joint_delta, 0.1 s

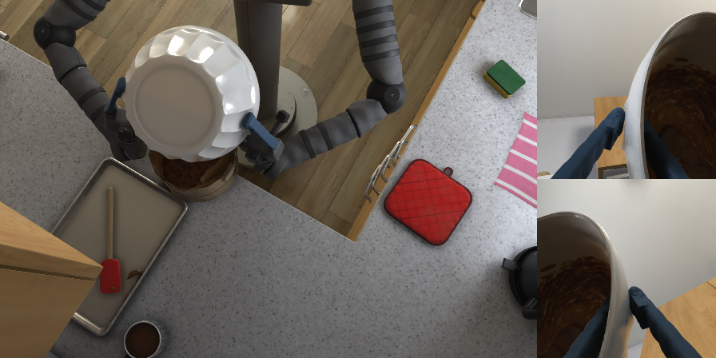R joints 58 47 -80 92 -86 -126 -4, 472 -221 1227, -20 23 95, -1 -97 23, 5. L joints 61 24 -84 84 -91 -106 -10, 520 31 1226, -4 -24 97, -31 -92 -24, 6. Camera 883 115 2120, -26 -2 -97, -10 100 0

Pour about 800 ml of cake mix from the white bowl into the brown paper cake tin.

R513501494501500508500495 L509501499511503516503494
